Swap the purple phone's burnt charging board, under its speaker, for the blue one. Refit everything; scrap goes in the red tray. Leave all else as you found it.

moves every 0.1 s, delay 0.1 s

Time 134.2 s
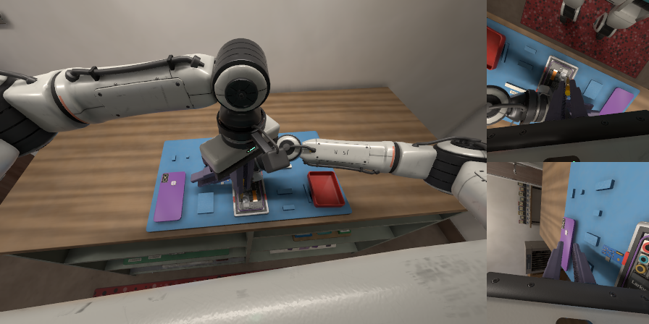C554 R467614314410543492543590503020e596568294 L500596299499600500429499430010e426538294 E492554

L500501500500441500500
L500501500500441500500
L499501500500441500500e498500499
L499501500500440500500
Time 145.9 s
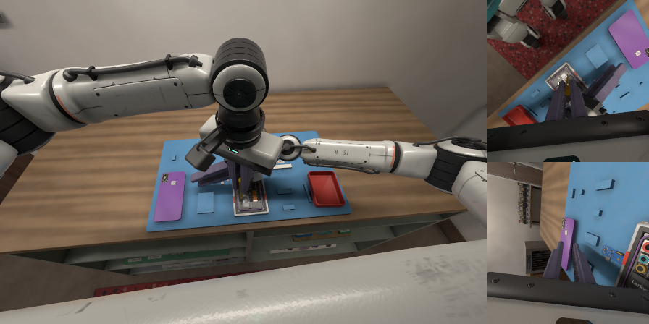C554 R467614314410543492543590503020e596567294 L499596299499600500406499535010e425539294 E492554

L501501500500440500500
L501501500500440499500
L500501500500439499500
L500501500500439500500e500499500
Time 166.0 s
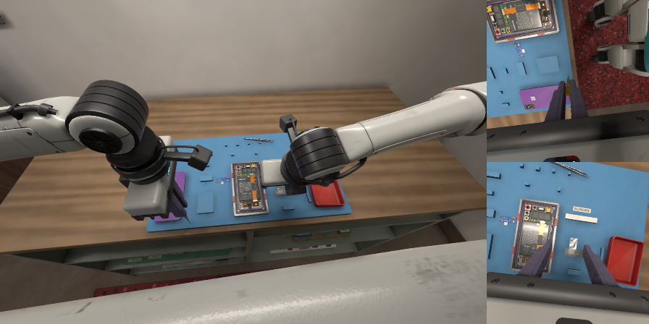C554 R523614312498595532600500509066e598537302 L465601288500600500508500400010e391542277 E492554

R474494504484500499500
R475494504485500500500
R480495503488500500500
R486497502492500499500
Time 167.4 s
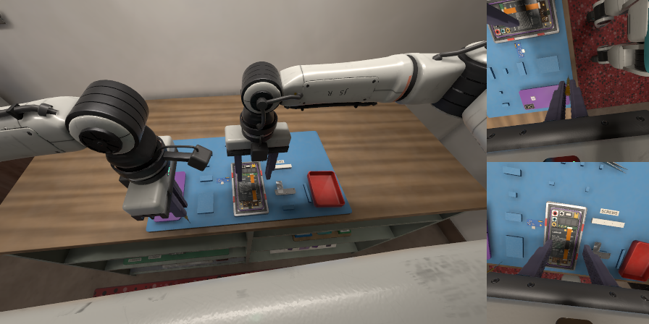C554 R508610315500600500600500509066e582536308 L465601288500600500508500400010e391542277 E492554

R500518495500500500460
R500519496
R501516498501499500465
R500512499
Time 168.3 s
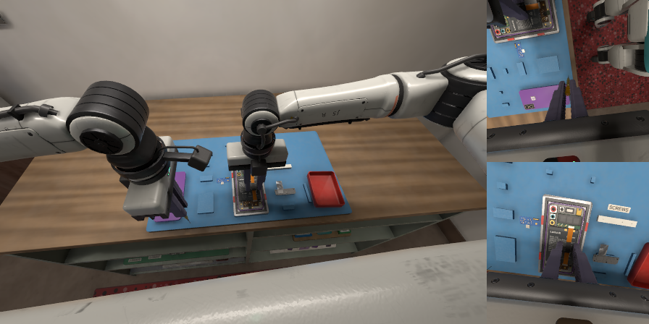C554 R508620312500600500600500509023e582540308 L465602288500600500508500400010e391542277 E492554

R500502501500500500477
hold
hold
hold
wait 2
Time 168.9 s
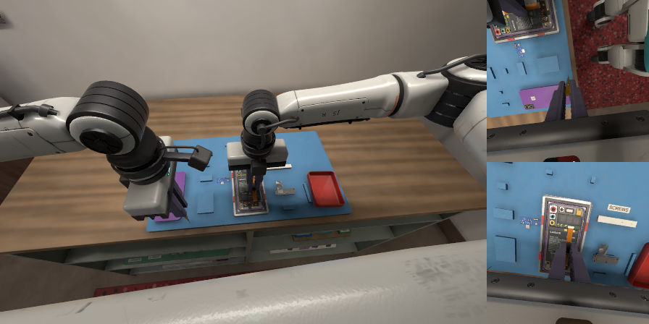C554 R508620312500600500600500509009e582540308 L465602288500600500508500400010e391542277 E492554

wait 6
R500500500
R500497501
R500495501
hold
R500498500
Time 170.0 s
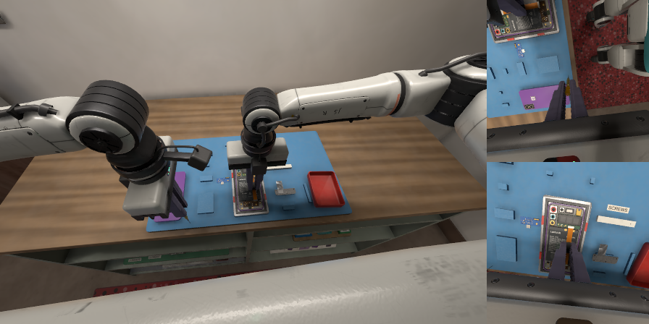C554 R508619313500600500600500509009e582540308 L465602288500600500508500400010e391542277 E492554

hold
hold
R501493502
R503487507500501500500
R509491523
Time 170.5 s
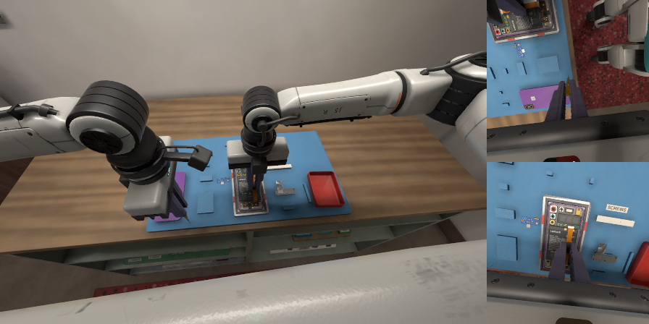C554 R508618313500600500600500509009e582539308 L465602288500600500508500400010e391542277 E492554

R515498539
R520501548
R521501551500500500500
R520502551
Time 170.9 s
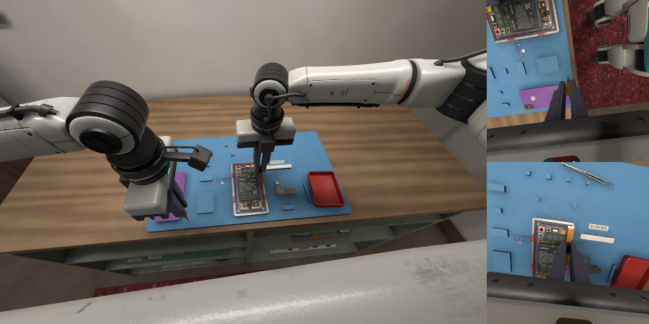C554 R514615327500600500600500509009e586538307 L465602288500600500508500400010e391542277 E492554

R519505547
R512514530
R504522512
R500520503
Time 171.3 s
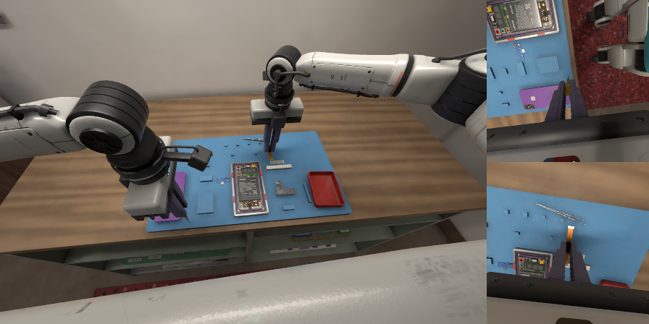C554 R522618346500600499600500509009e585539307 L465602288500600500508500400010e391542277 E492554

R500513501
R499506500
R499502500
hold
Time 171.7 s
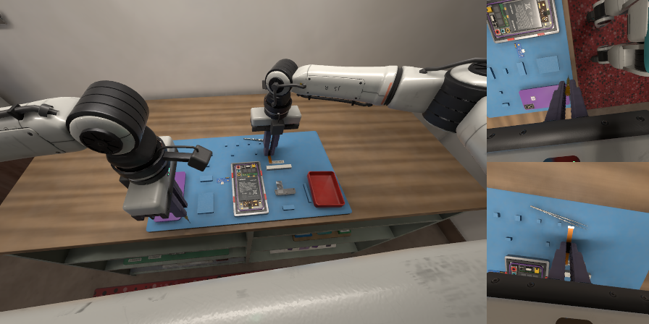C554 R522624347500600500600500509009e584542307 L465602288500600500508500400010e391542277 E492554

hold
R500502500500500500514
hold
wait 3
R499500500
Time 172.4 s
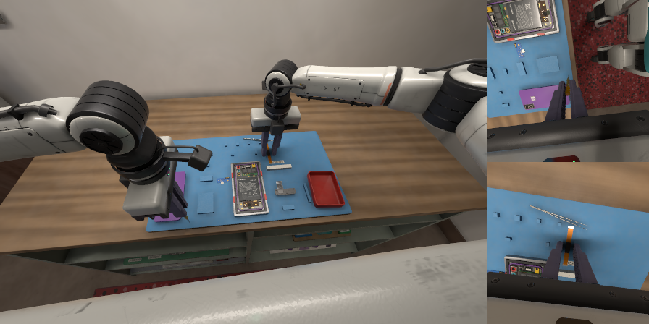C554 R522624346500600500600500509023e584542307 L465602288500600500508500400010e391542277 E492554

hold
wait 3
R500496500
R500487499
R494483489503500500500
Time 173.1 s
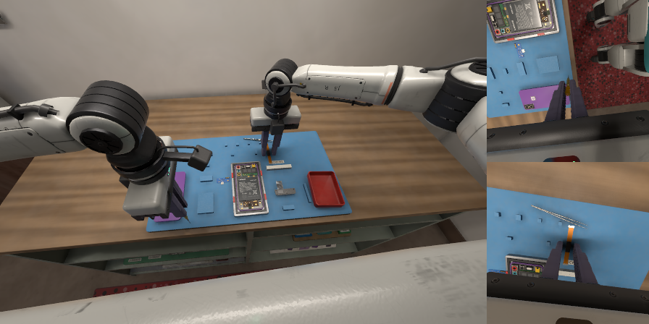C554 R522623346500600500600500509023e584542307 L465602288500600500508500400010e391542277 E492554

R484486472507500501500
R478490458511500501500
R476492453512500501500e500491500
R475494451512500501500
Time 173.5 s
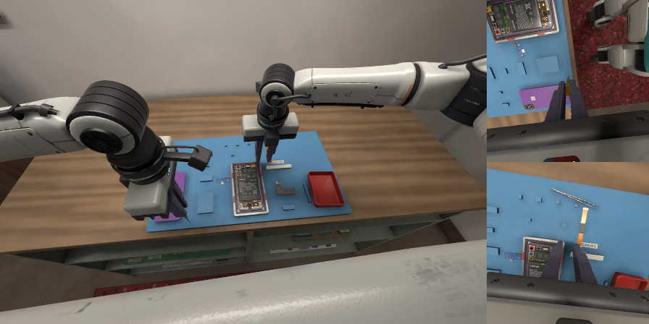C554 R515617333499599513600500509023e587538306 L465602288500600500508500400010e391542277 E492554

R474494450512500501500
R474493450512500501500
R475493452512500502500
R480495461510500502500
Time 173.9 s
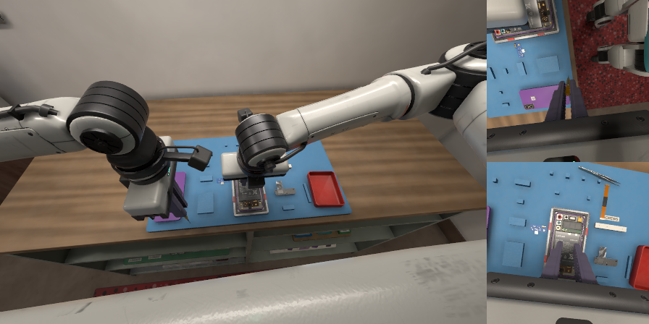C554 R504614311497595532600500509023e579537309 L465602288500600500508500400010e391542277 E492554

R486497473506501501500
R492498485503501500500
R497499494
hold
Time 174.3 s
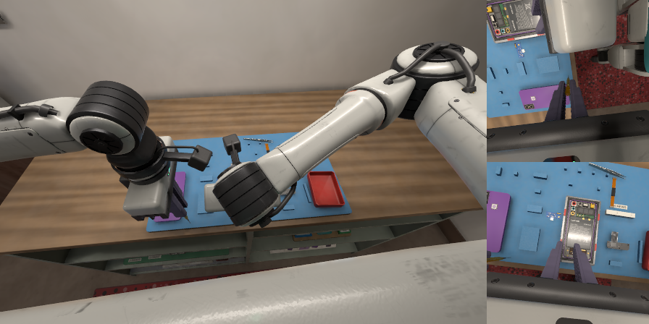C554 R498612300496591541600500508023e565538311 L465602288500600500508500400010e391542277 E492554

hold
hold
R499506498500499501500
R499512496500499502500
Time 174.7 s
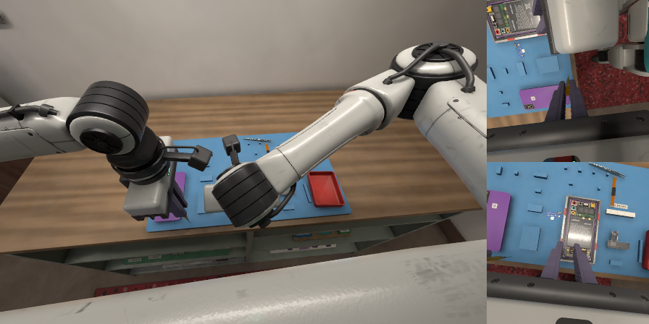C554 R498612300496591541600501508023e564538311 L465602288500600500508500400010e391542277 E492554

R499516496499500502500
R499518496499500502500
R499514497
R501509498
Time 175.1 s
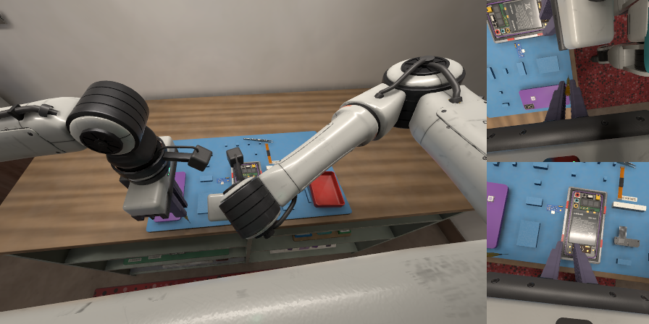C554 R498619298493591540600503509023e565542311 L465602288500600500508500400010e391542277 E492554

R506506500
R512507500500500498500
R516510501
R519511501499501495500
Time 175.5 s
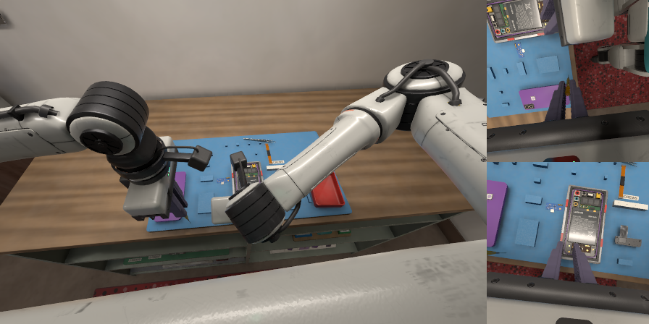C554 R499620298492591541599504510021e566543311 L466602288501600501508500400010e391542277 E492554

R519511501499501493500
R519510501 L501504500
R519510501499502493500
R519509501499502492500 L502504500
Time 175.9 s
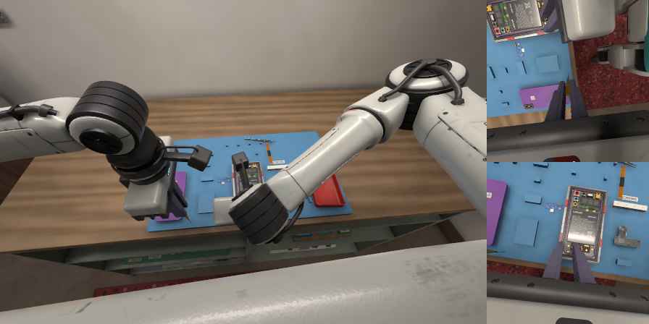C554 R500620298492591542599504511019e568543311 L466602288501600500508500400010e392542277 E492554

hold
hold
R518511501 L501505500
R518511501499502492500
hold
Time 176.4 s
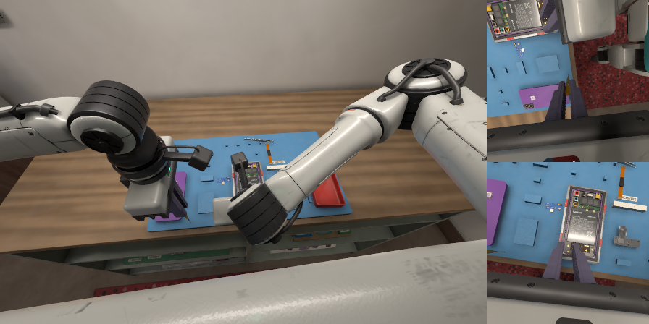C554 R500620299493591542599503511019e567543311 L466602288500600500508500400010e392542277 E492554

hold
hold
R518511501499502491500
hold
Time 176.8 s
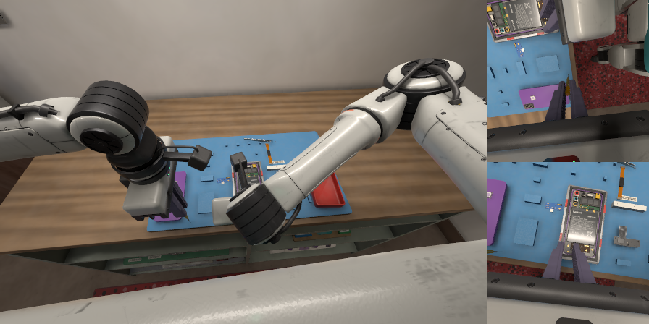C554 R500620299493591542599503511019e567543311 L466602288501600500508500400010e392542277 E492554

hold
R518511501499502491500
hold
hold
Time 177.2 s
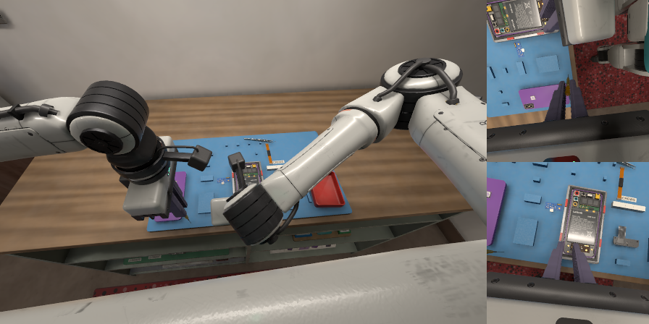C554 R500620299494591542599501511020e565543311 L466602288501600500508500400010e392542277 E492554

R518510501499502491500
R518510501499502490500
hold
hold
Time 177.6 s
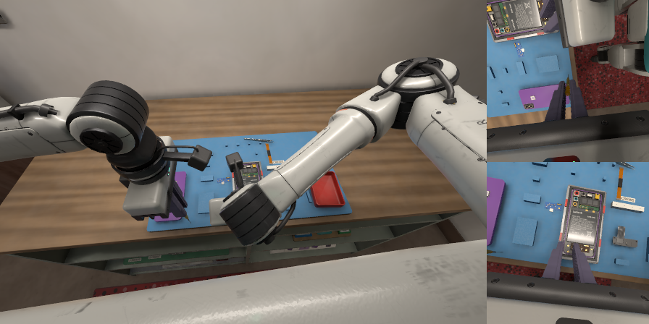C554 R500620299497591542599499511020e564543311 L466602288501600500508500400010e392542277 E492554

R513507501498502496500
R508504500498501499500
R502503500499501499500
R497501500499501498500
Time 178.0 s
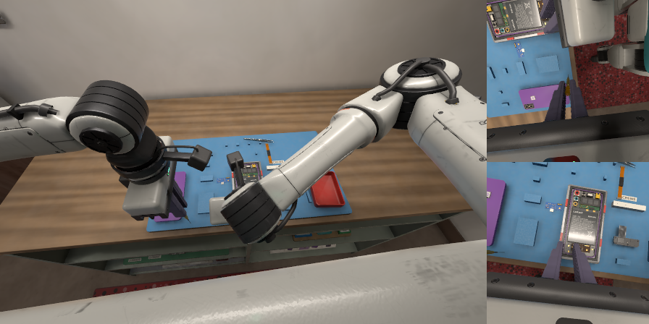C554 R499620298494591541599502510021e565543311 L465602288500600500508500400010e391542277 E492554

R498494500498501498500
R502487501497500499500
R511485505493500498500
R516487508489500498500
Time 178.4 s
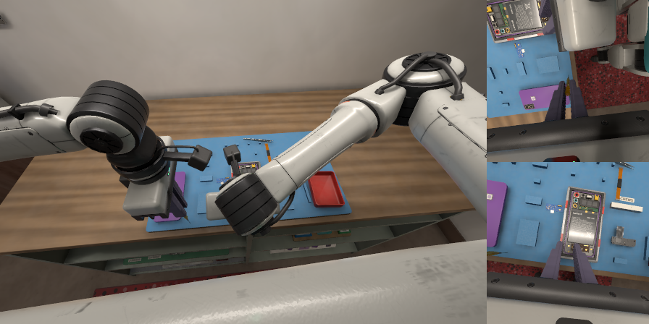C554 R499616298496593537600500510023e564541311 L465602288500600500508500400010e391542277 E492554

R514490508489500499500
R510494505493500500500
R505497502497500500500
hold
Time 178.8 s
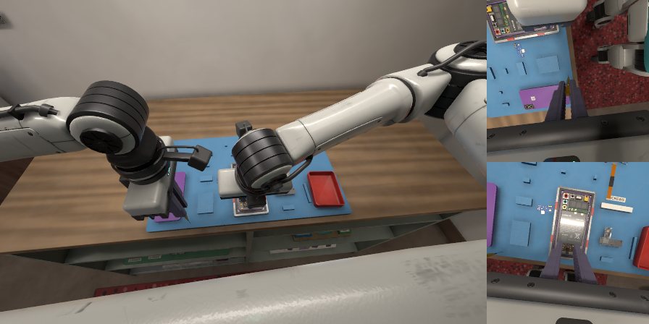C554 R505612301497597525600500510023e576537310 L465602288500600500508500400010e391542277 E492554

hold
hold
R500506499501501497490
R500510497502501495500
R500513496504500494500
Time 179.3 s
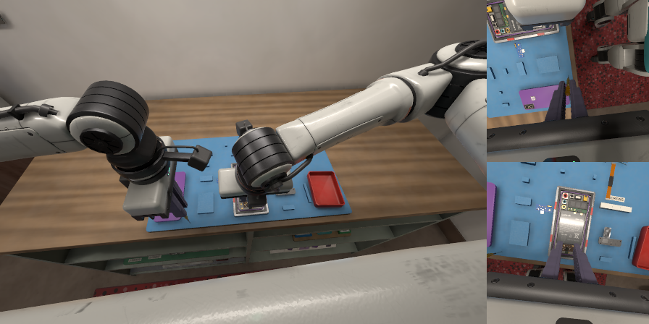C554 R505613301499597525600499509023e575537310 L465602288500600500508500400010e391542277 E492554

R501515496504500494500
R500514498502500496500
R500511499501500498500
R500507500
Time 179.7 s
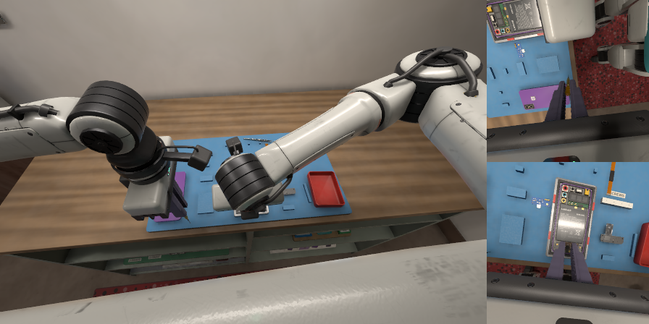C554 R505619299507595530599490509013e567540311 L465602288500600500508500400010e391542277 E492554

hold
hold
hold
hold
